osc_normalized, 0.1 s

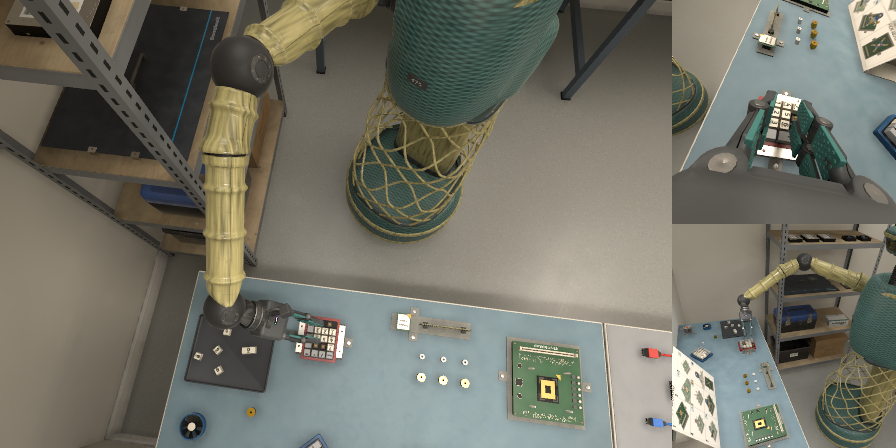R 847 169 93, -36 67 -65, 88 47 0, 29. Base. Camera 874 268 1109, -26 -21 -94, -62 78 0

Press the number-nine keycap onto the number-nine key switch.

[0.133, -0.122, 0.030, -0.002, -0.001, -0.124, 0.50, 0.000, 0.000, 0.000]
